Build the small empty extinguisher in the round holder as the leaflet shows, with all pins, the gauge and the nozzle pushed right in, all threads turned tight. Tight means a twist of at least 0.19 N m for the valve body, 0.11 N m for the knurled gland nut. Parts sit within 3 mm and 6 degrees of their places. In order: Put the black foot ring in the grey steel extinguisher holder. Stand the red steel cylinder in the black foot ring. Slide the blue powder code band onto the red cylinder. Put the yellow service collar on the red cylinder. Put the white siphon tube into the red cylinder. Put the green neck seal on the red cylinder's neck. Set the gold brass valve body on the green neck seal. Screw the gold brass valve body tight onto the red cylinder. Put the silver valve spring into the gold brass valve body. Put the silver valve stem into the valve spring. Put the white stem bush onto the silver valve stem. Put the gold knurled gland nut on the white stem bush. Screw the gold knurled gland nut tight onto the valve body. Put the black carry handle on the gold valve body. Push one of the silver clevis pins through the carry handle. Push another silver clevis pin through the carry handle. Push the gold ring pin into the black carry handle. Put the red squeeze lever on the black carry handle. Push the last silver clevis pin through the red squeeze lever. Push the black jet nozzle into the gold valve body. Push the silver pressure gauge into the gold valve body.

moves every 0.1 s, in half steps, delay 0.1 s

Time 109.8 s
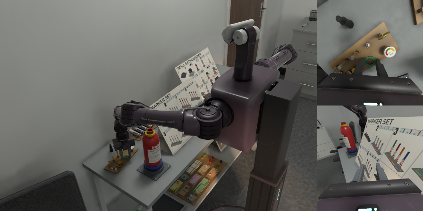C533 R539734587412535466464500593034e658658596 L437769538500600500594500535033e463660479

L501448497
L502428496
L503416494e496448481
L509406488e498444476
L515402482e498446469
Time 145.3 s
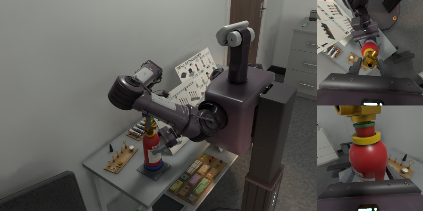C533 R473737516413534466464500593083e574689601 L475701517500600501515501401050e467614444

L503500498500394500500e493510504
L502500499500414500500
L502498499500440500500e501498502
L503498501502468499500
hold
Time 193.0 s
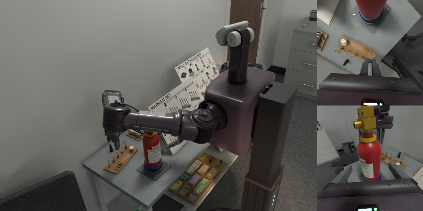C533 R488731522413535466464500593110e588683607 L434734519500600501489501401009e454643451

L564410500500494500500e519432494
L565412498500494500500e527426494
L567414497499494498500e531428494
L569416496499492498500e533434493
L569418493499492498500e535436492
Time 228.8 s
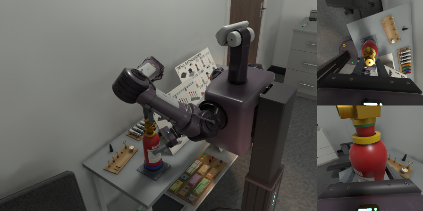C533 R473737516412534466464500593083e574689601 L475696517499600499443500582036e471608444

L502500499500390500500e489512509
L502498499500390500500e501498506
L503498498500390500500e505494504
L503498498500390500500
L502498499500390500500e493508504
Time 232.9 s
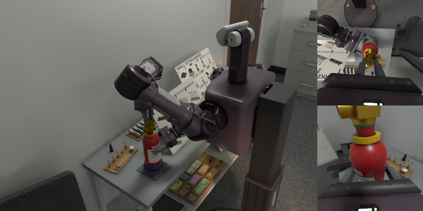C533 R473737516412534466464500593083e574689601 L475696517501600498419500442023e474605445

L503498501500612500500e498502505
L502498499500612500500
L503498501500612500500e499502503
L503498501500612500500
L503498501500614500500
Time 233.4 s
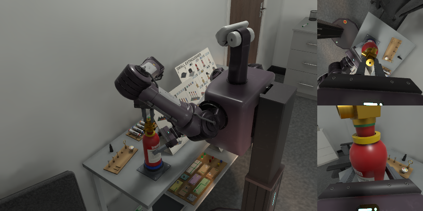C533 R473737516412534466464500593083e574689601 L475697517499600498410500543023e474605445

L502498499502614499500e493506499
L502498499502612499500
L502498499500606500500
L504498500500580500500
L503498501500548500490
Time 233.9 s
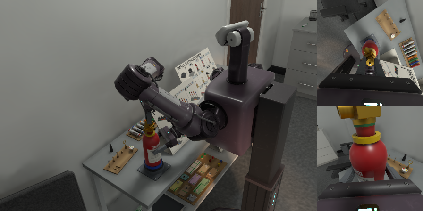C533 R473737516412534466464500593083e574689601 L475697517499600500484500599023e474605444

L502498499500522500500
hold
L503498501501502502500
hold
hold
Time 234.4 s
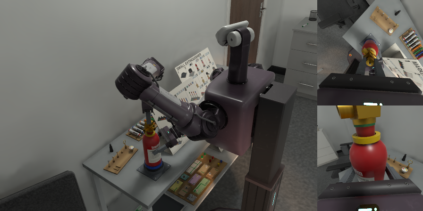C533 R473737516412534467464500593083e574689601 L475697517499600500493500600023e475604444

hold
L502498499500514500500
L502498499500528500500
L504498500500528500500
L504498500500522500500
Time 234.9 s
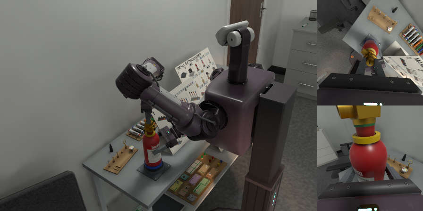C533 R473737516412534467465500594083e574689601 L475697517499600500505500600024e475604444

hold
hold
hold
L502498499502516499500
L502498499502528499500
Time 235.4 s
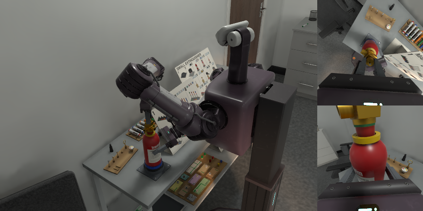C533 R473737516412534467465500593083e574689601 L475697517499600500513500599023e475604444

L502500499501528502500
L503500501501520502500
L504498500500512500500
hold
hold
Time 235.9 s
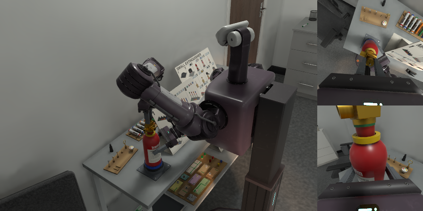C533 R473737516412534466464500593083e574689601 L475697517499600501532500595023e475604443

R502498499502500499527 L502498499500500500513
hold
hold
hold
hold
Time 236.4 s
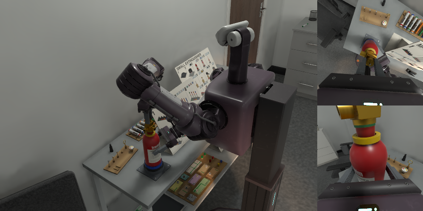C533 R473736516412534466464500593095e574689601 L475696517499600501532499595030e475604443

hold
hold
R511496503 L503492498
R522492506 L503482498
R535486510 L504470500
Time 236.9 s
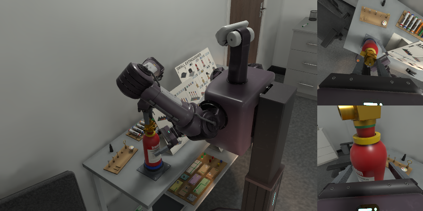C533 R475736517412535467464499593110e576688602 L475695517499600501532499595036e476603443

R547482515 L504462500e501500497
R554480518 L502466499e497502499
R549480518 L502478499
R536484512 L502488499
R525490507 L502496499
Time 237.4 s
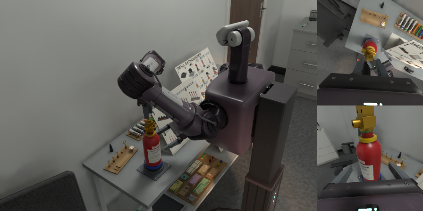C533 R487731521412534467464499593110e586685606 L476688517499600501532499595036e477603441

R513494502
hold
hold
hold
hold
R512504509503498498460
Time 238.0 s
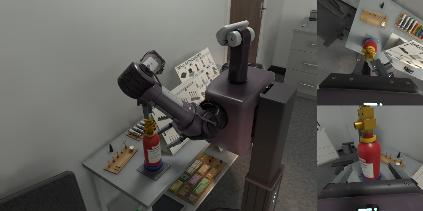C533 R489730522412534467464499593110e589684607 L476688517499600501532500595036e477602441

R524508523506498494460
R543514540511496487460
R558520554517496481500e562444520
R570522564518494476500e572436514
R574524571521494472460e579438506
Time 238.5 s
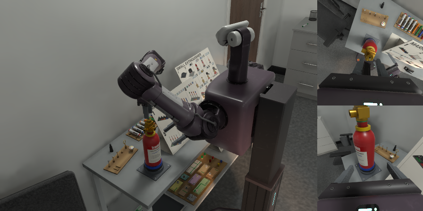C533 R501735534419550469460493591086e603672611 L476688517499600501532500595036e477603441

R576524574523492471466e577438498
R578522573523490468500e573448491
R578518573524490466500e565456489
R579514575523490464500
R579506575522490462500
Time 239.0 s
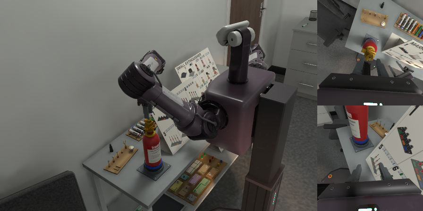C533 R520740553437574476451486586052e620661610 L476688517499600501532500595036e477603441

R582500576522490462500
R582494576521488463500
R581490574519488464500
R579490575519488464500
R579496575519488464500
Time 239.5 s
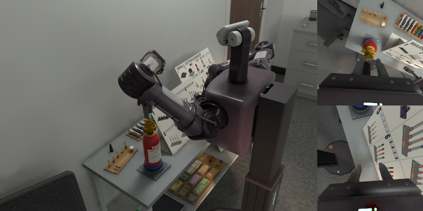C533 R543739577470595488437489577052e633655605 L476688517499600501532500595036e477603442

R575510572516488468500
R572526570514488472500
R564546560511488475500
R555560549509490479500e484498509 Le501500502
R541558536507494484500
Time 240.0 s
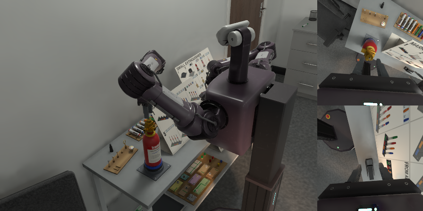C533 R560747593493600497428497569052e634656604 L476688517499600501532500595036e477602442

R525544525506496490500
R515528510
R506510503
R503502501502500499500
R501500497
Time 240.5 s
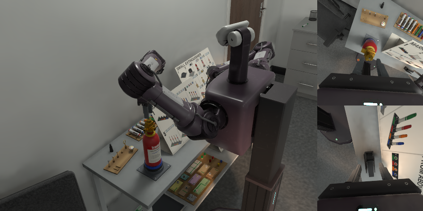C533 R565755599499600500426500567052e632656605 L476688517499600501532500595036e477602441

hold
hold
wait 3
R498498497
hold
hold
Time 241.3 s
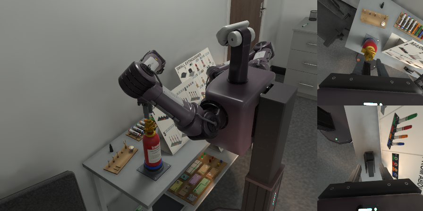C533 R564756598500600501426500567052e631656606 L476688517499600501532500595036e477602441

hold
R501504497
R502512496
R500522496
R500528496
R501526497
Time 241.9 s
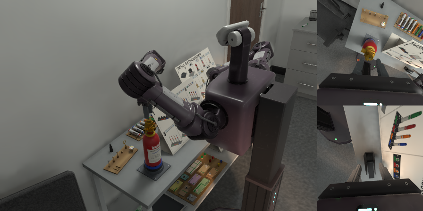C533 R564759598500600500426500567052e629657607 L476688517499600501532500595036e477602441

R502520499500500500500e494510501
R501512497
R501506497
R499502498
hold
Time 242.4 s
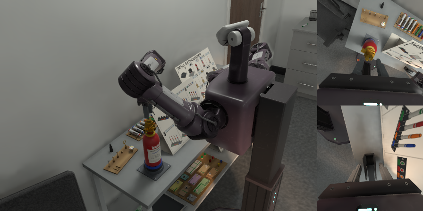C533 R564764598500600500426500567052e628658607 L476688517499600501532500595036e477602441

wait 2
R501498497500500500460 L501498497500500500486
R501498497500500500460
R501498497500500500460
hold
R499498498500500500463
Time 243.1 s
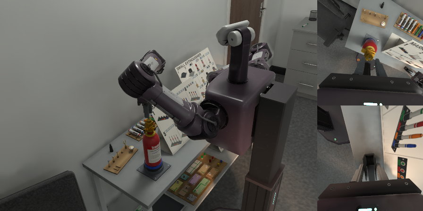C533 R565764598500600500426500567032e628658607 L476688517499600501532500595022e477602442

hold
R501494497 L497498502504496502500
R501488497 L490492510506488506500
R501478497 L477494520509476508500
R502466499 L458502531516464512500
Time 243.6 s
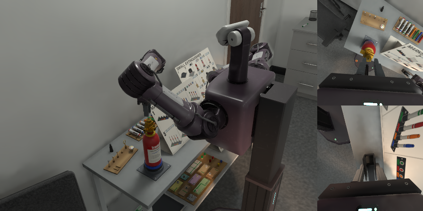C533 R565762598500600500426500567032e629658607 L473687520495600504522497597022e477602442

R499462498 L441522533517458513500
R499468498 L432546527515458510500
R499478498 L430564519512462505500
R501490497 L432572513510466501500
L435576507509470500500e459556516
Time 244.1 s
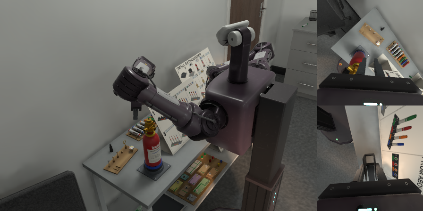C533 R564755598500600500426500567032e632657606 L457698527485598512489487598022e471608446

L437580503507472496500e456564516
L437580499504474495500e458570515
L438580496502474496500e466564517
L441582494502474496500
L441582494502474495500
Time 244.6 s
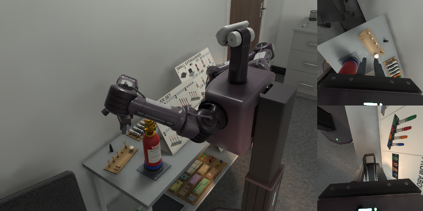C533 R564755598500600500426500567032e632657605 L438722528486598512461484590022e459627451

L442580491500474491500e479556528
L444580490497474490500e480566530
L446580487496472489500
L448580481493470488500
L453568483493472488500
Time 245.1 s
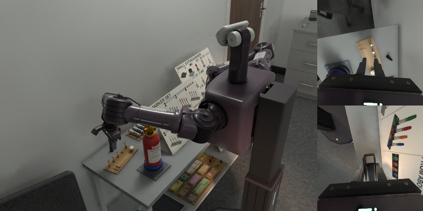C533 R564755598500600500426500567032e632657605 L424743525493600506439491579022e455640457

L466552485494478490500
L477532488494484494500
L489516493496492498500
L497504495499498498500
hold
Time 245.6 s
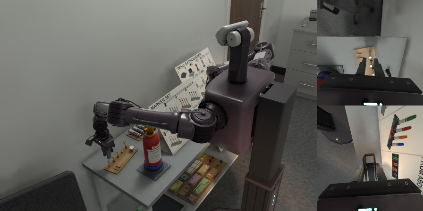C533 R564755598500600500426500567032e632657605 L416753522500600500427500569022e455649466

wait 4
L501500497
hold
hold
hold
L502502499
L502508499
L501518502
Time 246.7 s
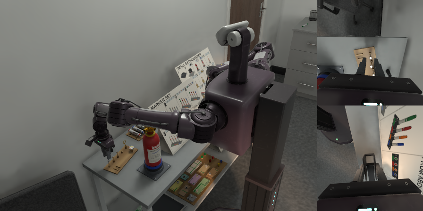C533 R564755598500600500426500567032e632657605 L416754522500600500427500569022e455650467

L501526502
L503528501
L501526497
L501516497
L501508497
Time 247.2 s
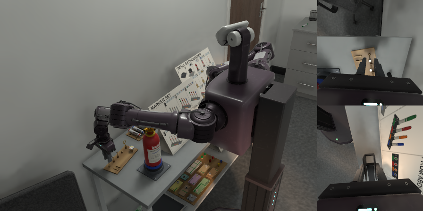C533 R564755598500600500426500567032e632657605 L416761522500600500427500569022e455654469

L502502499
hold
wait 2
L501498497500500500478
hold
hold
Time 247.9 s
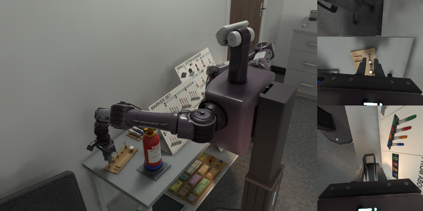C533 R564755598500600500426500567032e632657605 L416762523500600500427500569022e455655469

hold
hold
hold
L501496497
L502490496
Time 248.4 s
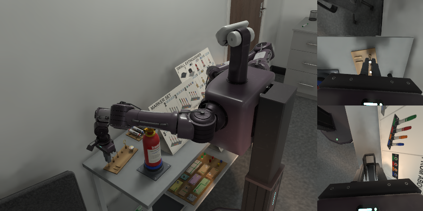C533 R564755598500600500426500567032e632657605 L416762523500600500427500569008e455655469

L502478496
L501466497
L501462497
L501464497
L505464497
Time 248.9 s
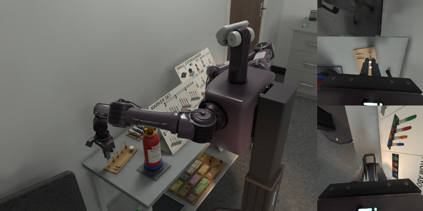C533 R564755598500600500426500567032e632657605 L416754523500600500427500569008e455650467

L507462496502498499500
L517452493504494500500
L531438489508490498500
L547426485511486496500
L556422482515484494500
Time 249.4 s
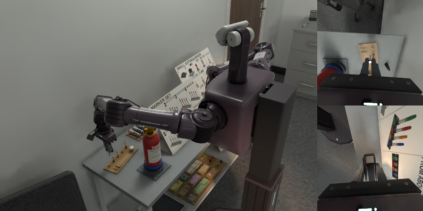C533 R564755598500600500426500567032e632657605 L423739521501600506422497563008e455642455

L559420483517482493500
L562418483517482493500
L562418483516482491500
L562418483517482490500e517488428
L562418483517482490500
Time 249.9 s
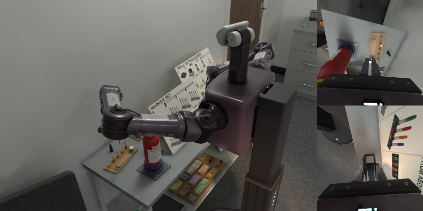C533 R564755598500600500426500567032e632657605 L440716517504597523413492548008e458637431

L562418483515482489500
L559422483515482489500
L556426485515484489500
L548438487511488491500
L534458490508492493500
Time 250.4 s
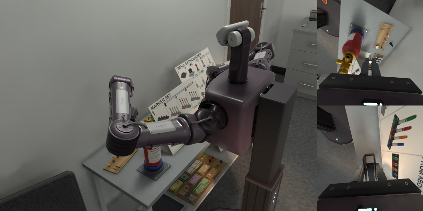C533 R564755598500600500426500567032e632657606 L455696514507593537406494533008e464639415

L519476496504496495500
L508490498
hold
hold
hold
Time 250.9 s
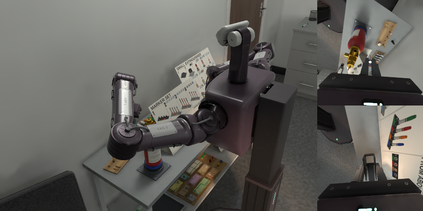C533 R564755598500600500426500567032e632657606 L457693514508592539405495531008e465639414

B496501504
B486506516
B472513533
B460519547
B453522555
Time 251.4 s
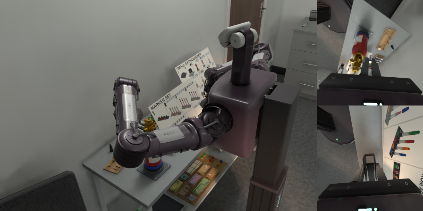C533 R559755587500600499420501560032e627657599 L460693493505592539403495523008e478639393

B451523557
B455521552
B464517542
B477510527
B491503511
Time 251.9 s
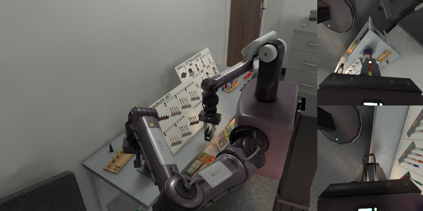C533 R554754559500600501411500545032e616657585 L472693449497591540400495505008e505639357

hold
hold
hold
hold
hold
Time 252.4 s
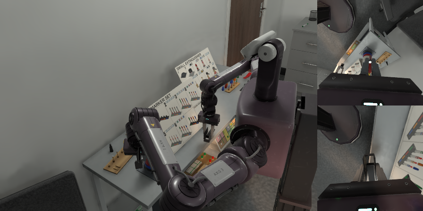C533 R553755560500600500411500545032e616657585 L472693451498592540400495505008e506639356

hold
hold
hold
hold
R491492492
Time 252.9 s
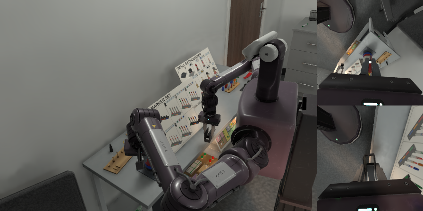C533 R553755560500600500411500545032e616657585 L472693450498592540400495505008e506639356

R475482480
R454470467
R435462459
R424452455
R422446452e403464495
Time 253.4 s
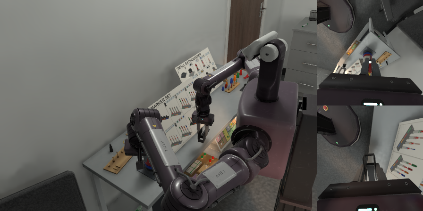C533 R539747551500600500411500545032e599654586 L472693450498592540400495505008e506639356

R426438454500504500500e407440486
R428432458500506500500e412422474
R431428463500508500500e425424469
R434422468500508500500e438428464
R438418471500508500500e448434461
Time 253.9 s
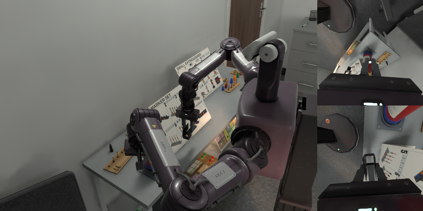C533 R521730541501600500413500549032e580639581 L472693450498592540400495505008e506639356

R441416473501508502500e457434456
R446412473498508501500e465428451
R448410477498508501500e470432448
R450408480500508500500e473436444
R451408479500510500500e476438438
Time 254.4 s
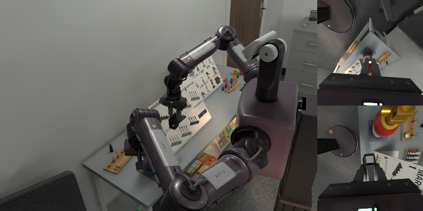C533 R504704533500600500418500557032e569616565 L472693450498592540400495505008e506639356

R450408480501510502500e479438429
R449410478501508502500e473450428
R445416476500506500500e466458420
R441428473e460466412
R439454470e452484419
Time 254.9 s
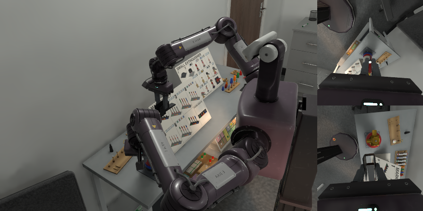C533 R488680525501600500422501562032e562602544 L472693450498592540400495505008e506639356

R441482469
R457504476
R476512486
R493510495
R501504497
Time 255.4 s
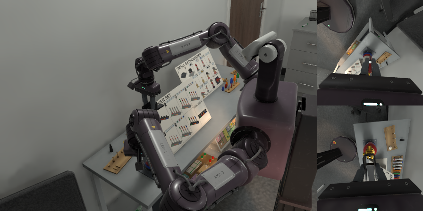C533 R477680519500600500422500562032e554604534 L472693450498592540400495505008e506639356

hold
hold
R503500501
hold
hold
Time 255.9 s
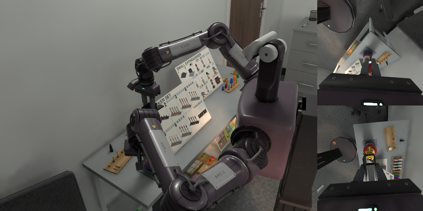C533 R477680519500600500422500562032e554604534 L472693450498592540400495505008e506639356

hold
R506498503
R506498503
hold
hold
R505506502498502501500
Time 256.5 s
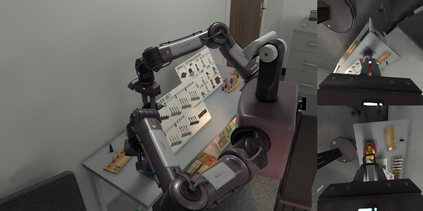C533 R478680519500600500422500562032e554604534 L472693450498592540400495505008e506639356

R505512502496502500500
R505518504491502500500
R503522505487502501500
R504524507486500499500
R504520507487500501500
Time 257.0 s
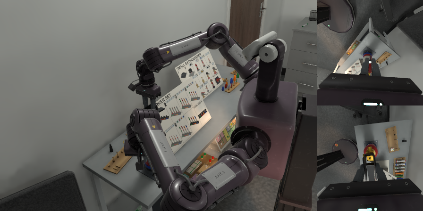C533 R478685520500600492423505563032e554608541 L472693450498592540400495505008e506639356

R505514504491500500500
R504510502
hold
R504502500
R503500498
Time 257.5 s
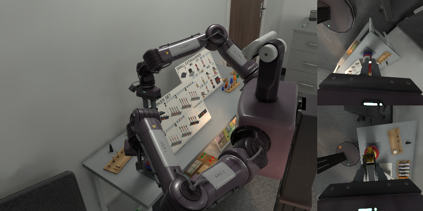C533 R478688521501599487422509563032e554610544 L472693450498592540400495505008e506639356

R502500496
hold
R503500498
R503502498503500501500
R503504498504500500500
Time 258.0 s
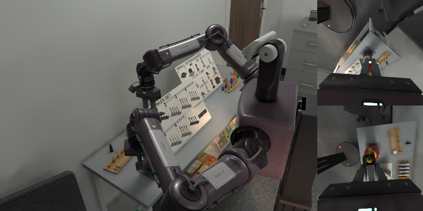C533 R478689520501599488423508563032e554610543 L472693450498592540400495505008e506639356

R505502497510500501500
R505502497514500501500
R503500498513500499500
R503500498511500499500
hold
